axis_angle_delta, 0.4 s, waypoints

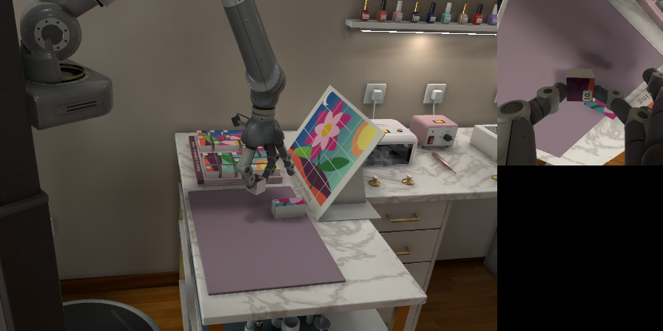R 457 -288 115, 0 0 -100, 100 1 0, 33, tips 0 -29 176, 30 94 176, 0 27 178, -30 103 173. Base. Camera -403 -1050 717, 66 61 -44, 70 -71 6

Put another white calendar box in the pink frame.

position: 3.2 10.2 -0.2; rotation: -0.01 0.00 1.00 43.2; gripper: 1.8; thumb: 0.0 0.8 -0.2; index: 0.0 0.0 0.0; middle: 0.0 -1.3 -0.4; ring: 0.0 -0.2 0.1
base: 0.0 0.0 0.0
